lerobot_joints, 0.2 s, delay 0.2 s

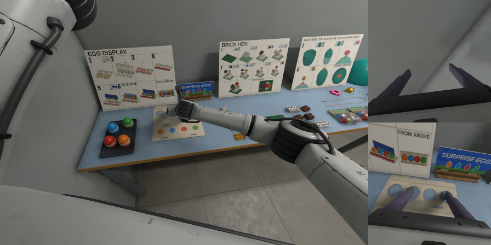R joints 70 -1 -92 70 -152 59 70, 622 120 17, 68 22 -69, 31 -95 0, 105. L joints 116 -11 59 38 -127 -22 74, 684 458 811, 61 66 44, -43 74 -51, 128. Torso joints 329. Base. Head 10 50. Camera 146 14 493, 63 11 -77, 18 -98 0
{"right_j1.pos": 69.7, "right_j2.pos": -1.2, "right_j3.pos": -91.7, "right_j4.pos": 69.9, "right_j5.pos": -151.7, "right_j6.pos": 59.4, "right_j7.pos": 69.6, "right_grip.pos": 82, "left_j1.pos": 116.5, "left_j2.pos": -11.3, "left_j3.pos": 59.3, "left_j4.pos": 37.5, "left_j5.pos": -127.1, "left_j6.pos": -21.7, "left_j7.pos": 73.6, "left_grip.pos": 100, "t1.pos": 328.7, "forward.pos": 0.0, "left.pos": 0.0, "turn_left.pos": 0.0, "pan.pos": 10.3, "tilt.pos": 50.1}

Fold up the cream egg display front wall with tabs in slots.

{"right_j1.pos": 69.7, "right_j2.pos": -1.5, "right_j3.pos": -91.9, "right_j4.pos": 69.4, "right_j5.pos": -151.7, "right_j6.pos": 59.4, "right_j7.pos": 69.3, "right_grip.pos": 52, "left_j1.pos": 116.5, "left_j2.pos": -11.2, "left_j3.pos": 59.2, "left_j4.pos": 37.3, "left_j5.pos": -127.1, "left_j6.pos": -21.8, "left_j7.pos": 73.8, "left_grip.pos": 100, "t1.pos": 328.6, "forward.pos": 0.2, "left.pos": 0.1, "turn_left.pos": 0.0, "pan.pos": 10.3, "tilt.pos": 50.0}
